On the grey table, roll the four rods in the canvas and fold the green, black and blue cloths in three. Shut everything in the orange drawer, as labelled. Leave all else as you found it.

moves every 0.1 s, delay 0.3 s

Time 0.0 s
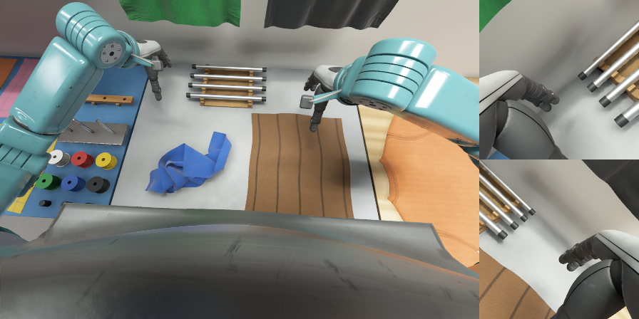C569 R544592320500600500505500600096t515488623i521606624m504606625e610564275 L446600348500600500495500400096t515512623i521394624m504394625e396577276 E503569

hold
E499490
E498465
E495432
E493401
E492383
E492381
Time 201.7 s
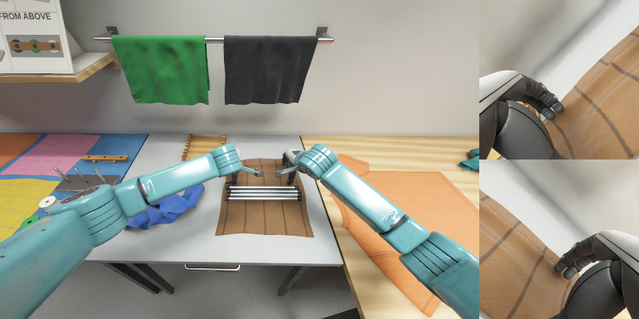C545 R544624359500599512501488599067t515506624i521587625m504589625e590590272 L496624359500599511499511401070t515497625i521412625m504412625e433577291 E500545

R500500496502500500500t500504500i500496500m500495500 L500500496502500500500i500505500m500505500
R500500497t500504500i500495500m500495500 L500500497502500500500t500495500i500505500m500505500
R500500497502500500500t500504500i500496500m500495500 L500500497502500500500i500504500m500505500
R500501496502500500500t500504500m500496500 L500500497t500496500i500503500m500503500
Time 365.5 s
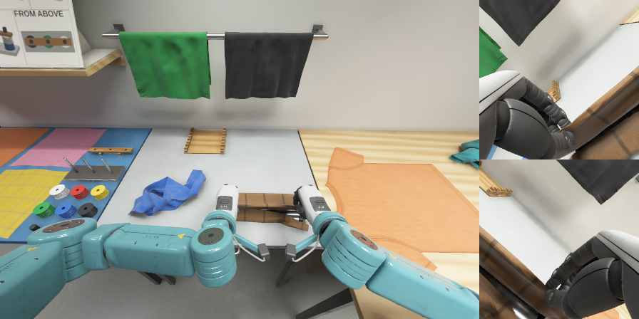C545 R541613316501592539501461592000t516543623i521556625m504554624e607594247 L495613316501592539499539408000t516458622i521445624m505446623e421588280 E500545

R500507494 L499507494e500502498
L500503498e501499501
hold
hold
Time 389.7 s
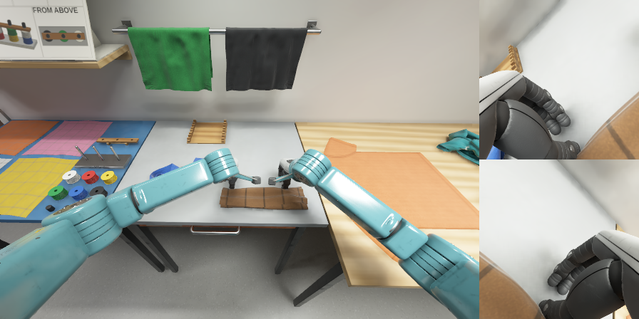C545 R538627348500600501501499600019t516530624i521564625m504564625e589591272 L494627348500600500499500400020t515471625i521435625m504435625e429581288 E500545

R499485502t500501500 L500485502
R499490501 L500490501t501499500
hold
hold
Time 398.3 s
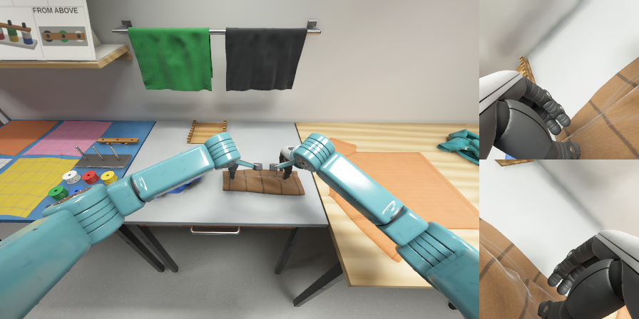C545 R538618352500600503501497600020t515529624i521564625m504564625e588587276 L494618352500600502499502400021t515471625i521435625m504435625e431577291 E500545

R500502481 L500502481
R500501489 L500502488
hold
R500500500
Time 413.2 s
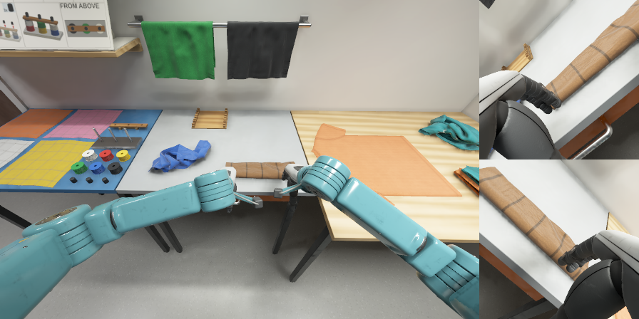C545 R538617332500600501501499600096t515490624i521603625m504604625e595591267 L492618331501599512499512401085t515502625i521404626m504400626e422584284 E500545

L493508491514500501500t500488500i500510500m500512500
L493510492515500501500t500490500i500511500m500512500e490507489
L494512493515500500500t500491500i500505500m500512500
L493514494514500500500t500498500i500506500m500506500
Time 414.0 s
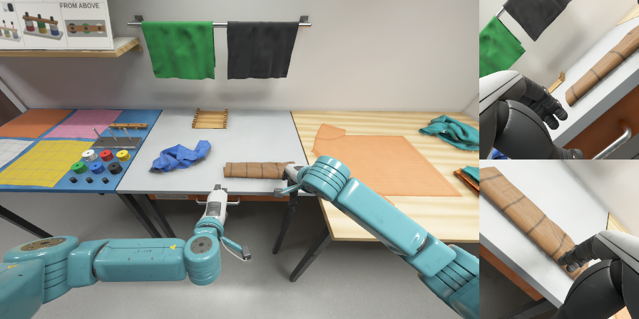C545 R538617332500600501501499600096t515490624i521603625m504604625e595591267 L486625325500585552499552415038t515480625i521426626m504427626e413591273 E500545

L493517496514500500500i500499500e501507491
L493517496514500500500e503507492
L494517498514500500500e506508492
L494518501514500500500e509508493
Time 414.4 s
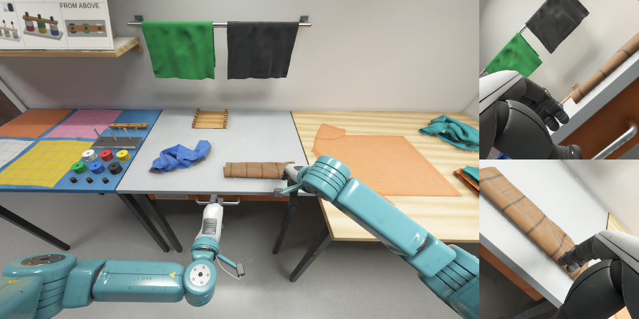C545 R538617332500600501501499600096t515490624i521603625m504604625e595591267 L483631323500573569499569427031t515476624i521431625m504429625e412595267 E500545

L494519504514500500500
L494520507514500499500
L495521510514500500500
L495521513514500500500
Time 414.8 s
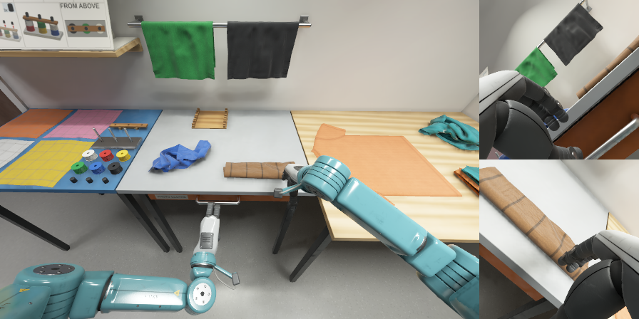C545 R538617332500600501501499600096t515490624i521603625m504604625e595591267 L481638324501556583499583444034t515477624i521429625m504429625e414599264 E500545

L495523513514500500500
L495521512513500500500
L497512507508500500500
hold
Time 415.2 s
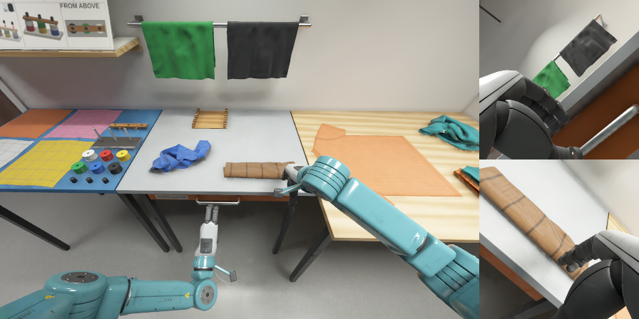C545 R538617332500600501501499600096t515490624i521603625m504604625e595591267 L478647329501537593500593463034t515477624i521429625m504429625e424603262 E500545

hold
hold
hold
hold
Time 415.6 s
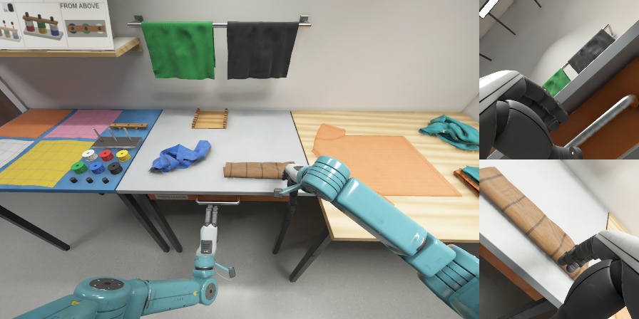C545 R538617332500600501501499600096t515490624i521603625m504604625e595591267 L478650331502527596500596473034t515477624i521429625m504429625e436606259 E500545

L500501501
hold
L500500501
hold
hold
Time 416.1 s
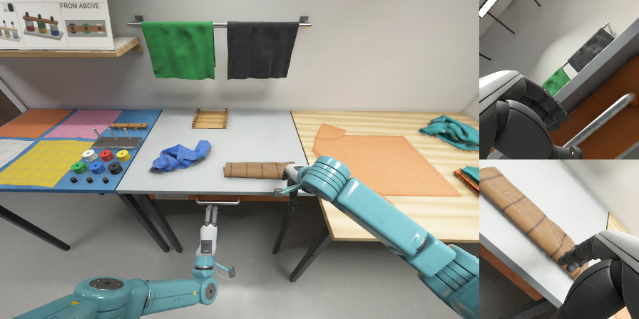C545 R538617332500600501501499600096t515490624i521603625m504604625e595591267 L478651331501527596500596473034t515477624i521429625m504429625e436606260 E500545

hold
L500500501t500499500i500501500m500501500
L500500503
L501500505
L501500506
L500500506
L501500506
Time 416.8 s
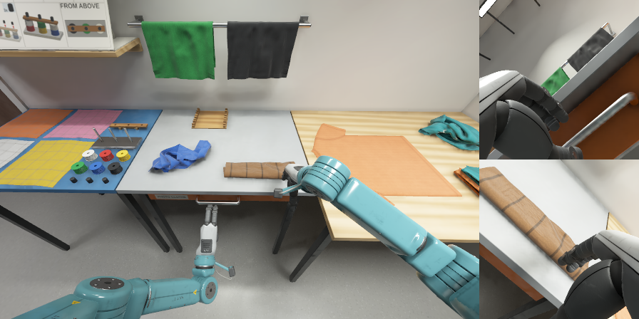C545 R538617332500600501501499600096t515490624i521603625m504604625e595591267 L478651332501527596500596473033t515477624i521429625m504429625e436606260 E500545

L501500506
L501500506
L500500505
L500500505
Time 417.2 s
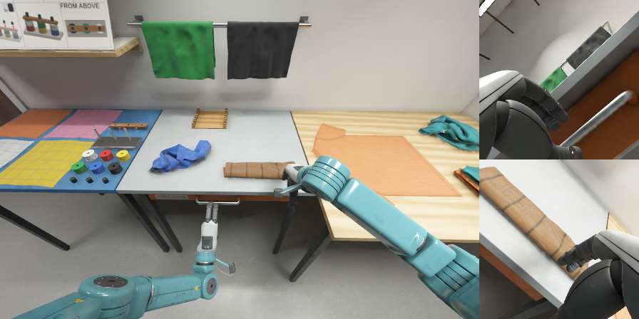C545 R538617332500600501501499600096t515490624i521603625m504604625e595591267 L478651335501527596500596473032t515477624i521430625m504430625e438606260 E500545

L501500506
L501500506
L501501505
L501501505
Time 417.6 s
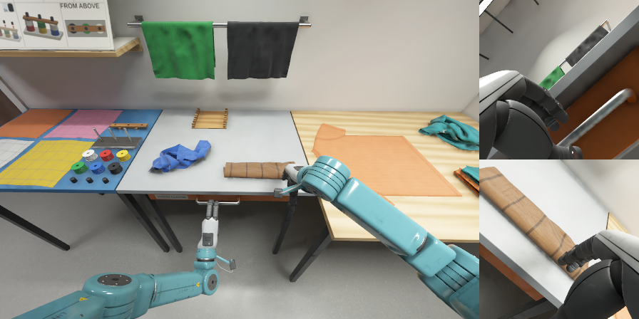C545 R538617332500600501501499600096t515490624i521603625m504604625e595591267 L478651337501527596500596473032t515476624i521430625m504430625e440605261 E500545

L501500506
L500500506
L500500505
L500501506
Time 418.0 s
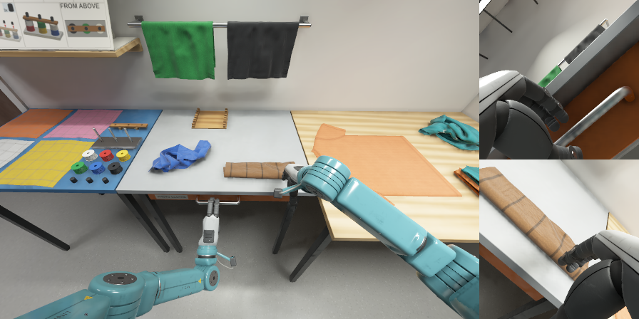C545 R538617332500600501501499600096t515490624i521603625m504604625e595591267 L479651340501527596500596473032t515476624i521430625m504430625e442605262 E500545

L501501506
L501500505
hold
hold
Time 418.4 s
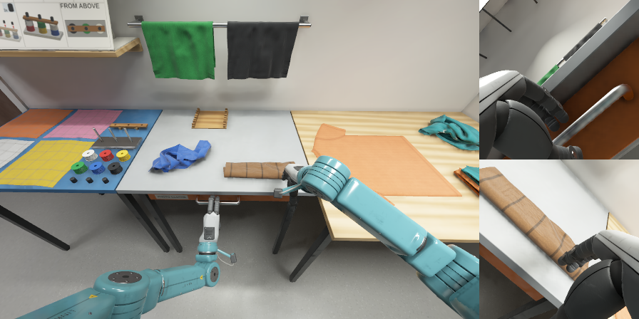C545 R538617332500600501501499600096t515490624i521603625m504604625e595591267 L479651342501527596500596473032t515476624i521430625m504430625e445605262 E500545

hold
Lt500496500i500503500m500504500
Lt500495500i500504500m500505500
Lt500495500i500504500m500505500
Lt500495500i500504500m500505500
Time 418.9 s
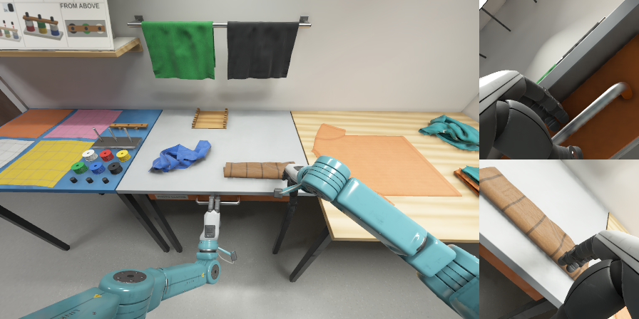C545 R538617332500600501501499600096t515490624i521603625m504604625e595591267 L479651343501527596500596473032t515476624i521430625m504430625e447605262 E500545

Lt500496500i500504500m500505500
Lt500496500i500504500m500505500
Lt500496500i500504500m500505500
Lt500496500i500504500m500505500
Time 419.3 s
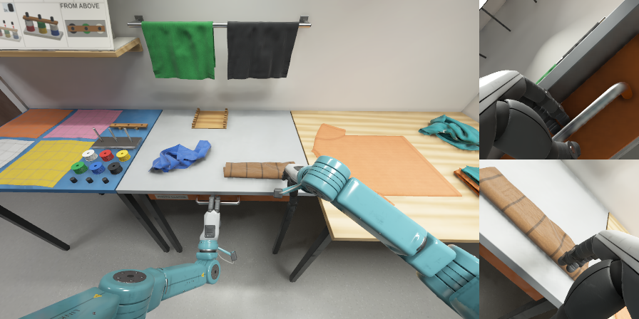C545 R538617332500600501501499600096t515490624i521603625m504604625e595591267 L479651343501527596500596473020t515470624i521435625m504436625e447605262 E500545

Lt500495500i500504500m500505500
Lt500495500i500504500m500506500
Lt499500500i500505500m500503500
Li500505500m500500499
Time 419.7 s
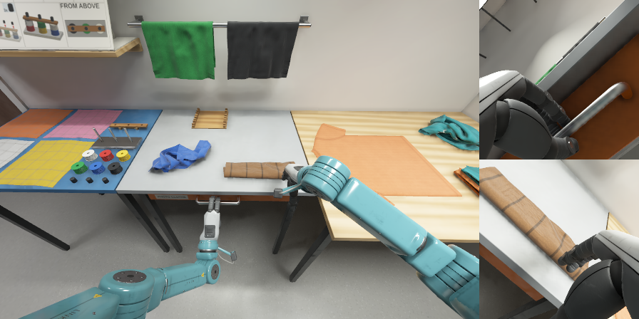C545 R538617332500600501501499600096t515490624i521603625m504604625e595591267 L479651343501527596500596473010t516466625i521440625m504442626e447605262 E500545

Lt500501499i500505500
Lt501489497i500504498m500505498
Lt502477492i499511495m500510497
Lt504467486i498518491m501513495
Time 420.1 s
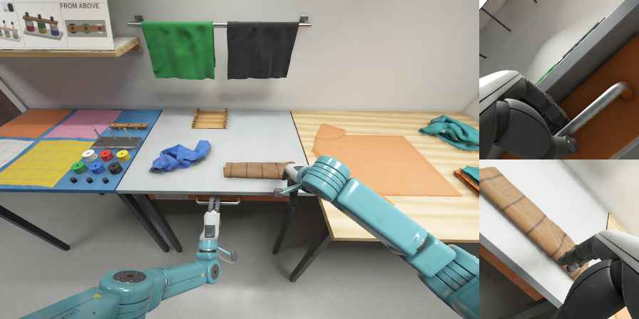C545 R538617332500600501501499600096t515490624i521603625m504604625e595591267 L479651343501527596500596473007t515466625i521444626m504444626e447605262 E500545

Lt504468485i498518491m501512494
Li500518491
Lt503472486m500505497
Li496513493
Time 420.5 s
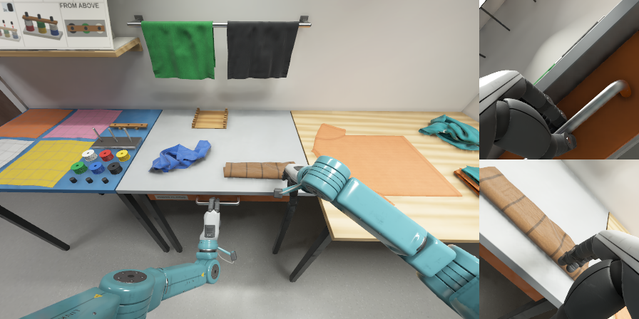C545 R538617332500600500501500600096t515490624i521603625m504604625e595591266 L479652343501528596500596472000t516460624i518448624m505450624e447604262 E500545

Li498514493m500503499
Lm500505497
hold
hold
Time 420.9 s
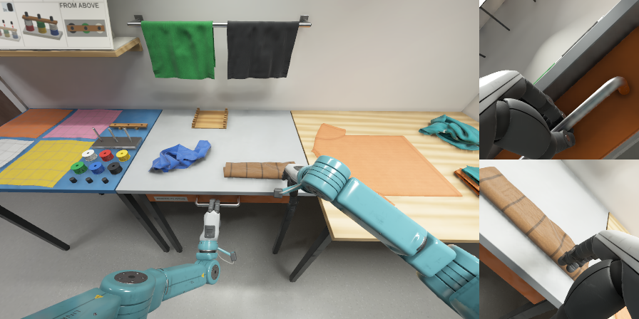C545 R538617332500600501501499600096t515490624i521603625m504604625e595591266 L479652343501528596500596472000t515459623i519450623m505453623e447605262 E500545

L501496497
L501496495
L501495493501499500500
L501496492502499500500
L501496490503500500500
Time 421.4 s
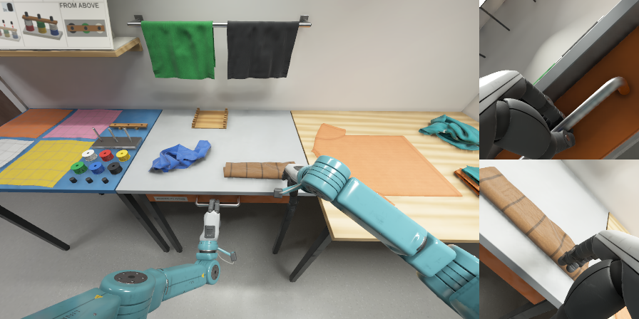C545 R538617332500600501501499600096t515490624i521603625m504604625e595591266 L479652343501528596500596472000t515459623i519450623m505453623e447605262 E500545

L501497488503500500500
L501497486503500500500
L501498485503500500500
L501498484
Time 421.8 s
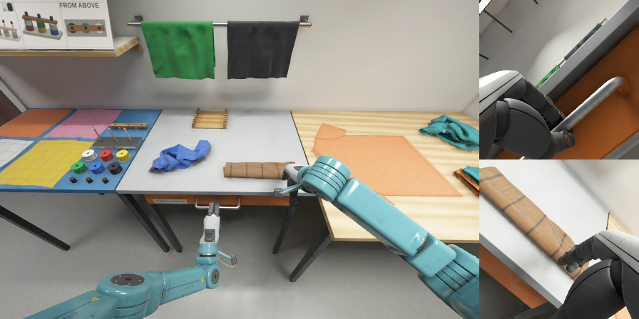C545 R538617332500600500501500600096t515490624i521603625m504604625e595591266 L479652340501527596500596474000t515459623i519450623m505453623e446605260 E500545

L501498483
L501498483t504472486
L501499483
L501499483
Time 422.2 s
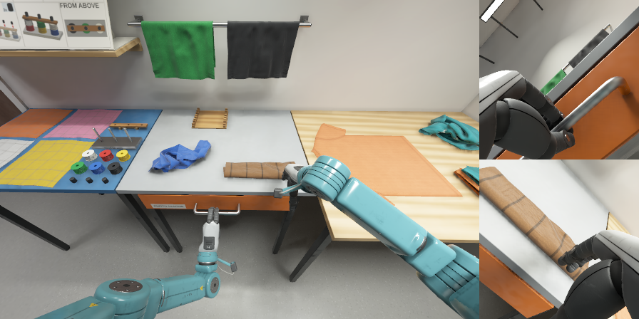C545 R538617332500600501501499600096t515490624i521603625m504604625e595591266 L479652334500523597500597477000t515459623i519450623m505453623e444607258 E500545

L501499483
L501499483
L501499483
L501500482
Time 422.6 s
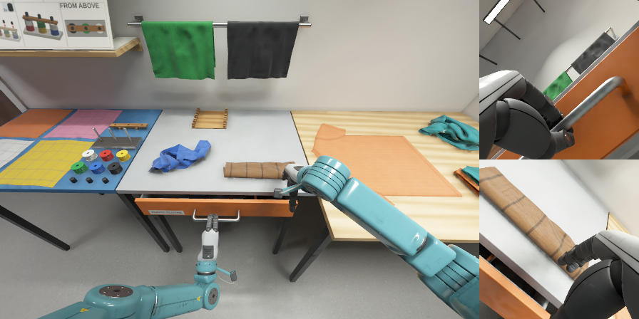C545 R538617332500600501501499600096t515490624i521603625m504604625e595591267 L478652328500523597500597477000t515458623i519450623m505453623e440608256 E500545

L501500482i500515492
L501500482
L501500483
L502500483
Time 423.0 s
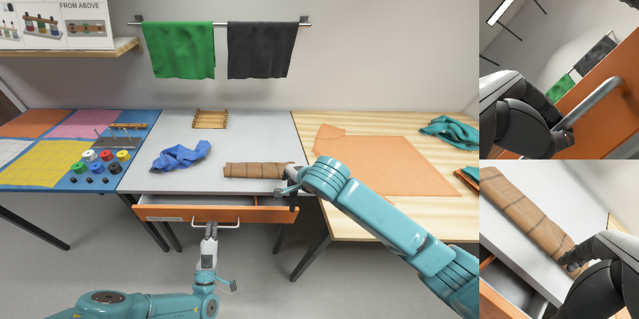C545 R538617332500600501501499600096t515490624i521603625m504604625e595591267 L478652321500523597500597477000t515458623i519449623m505453623e437609254 E500545

L502500484
hold
hold
L501500498i497515493
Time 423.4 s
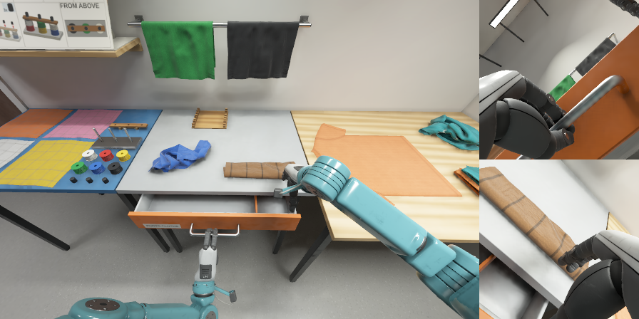C545 R538617332500600501501499600096t515490624i521603625m504604625e595591267 L478652315500523597500597477000t515456623i522449623m505453623e435609251 E500545

hold
hold
Lm500506497
B498500500
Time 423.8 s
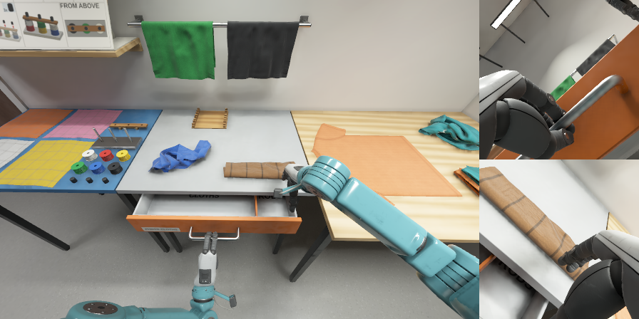C545 R538617332500600501501499600096t515490624i521603625m504604625e595591267 L478652313500523597500597477000t516456622i523449623m505453623e434610250 E500545

B496500500
Li494516492 B494500500
B493500500
L502499498t504475487 B492500500
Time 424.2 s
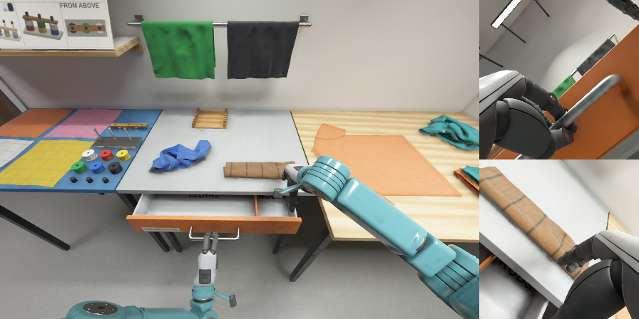C545 R538617332500600500501500600096t515490624i521603625m504604625e595591267 L478652312500523597500597477000t516455622i525450624m504454622e434610250 E500545

B491500500
B491500500
B490500500
B490500500
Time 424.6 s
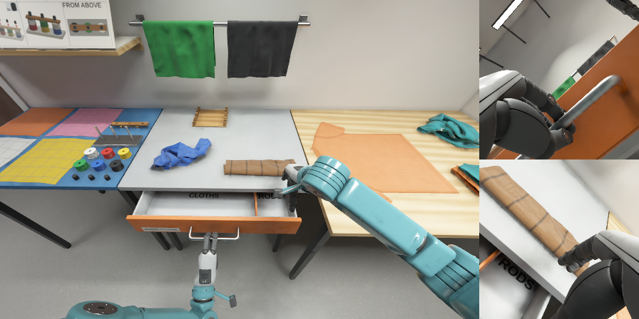C545 R538617332500600501501499600096t515490624i521603625m504604625e595591267 L478652312500523597500597477000t515455622i523449624m504454622e434610251 E500545

B490500500
B491500500
B491500500
B492500500
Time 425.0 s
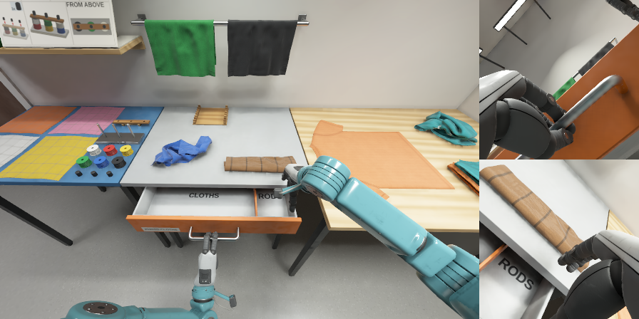C545 R538617332500600501501499600096t515490624i521603625m504604625e595591267 L478652313500523597500597477000t515455622i523449624m504454622e434610251 E500545

Lt505475487i496517491 B493500500
B495500500
B496500500
B497500500
